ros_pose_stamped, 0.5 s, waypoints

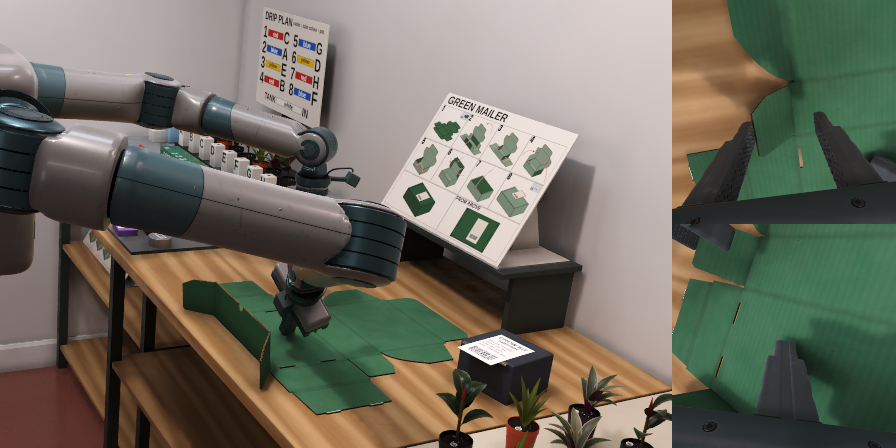R 615 48 18, 21 65 -73, 19 -76 -62, 0. L 711 174 70, 0 -3 -100, 1 -100 3, 65. Base. Camera -158 -1354 721, 50 82 -29, 87 -49 11
right_pose: {position: {x: 0.6151, y: 0.0476, z: 0.0180}, orientation: {x: -0.928, y: -0.053, z: -0.135, w: 0.342}}
right_gripper: {position: 0.0000}
left_pose: {position: {x: 0.7108, y: 0.1738, z: 0.0701}, orientation: {x: 1.000, y: 0.006, z: 0.000, w: 0.014}}
left_gripper: {position: 0.0648}
base: {forward: 0.0000, left: 0.0000, turn_left: 0.000}

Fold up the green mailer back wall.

right_pose: {position: {x: 0.6130, y: 0.0461, z: -0.0024}, orientation: {x: -0.934, y: -0.055, z: -0.130, w: 0.329}}
left_pose: {position: {x: 0.7133, y: 0.1202, z: 0.0598}, orientation: {x: 1.000, y: 0.005, z: -0.001, w: 0.027}}
left_gripper: {position: 0.0301}
base: {forward: 0.0000, left: 0.0001, turn_left: 0.000}
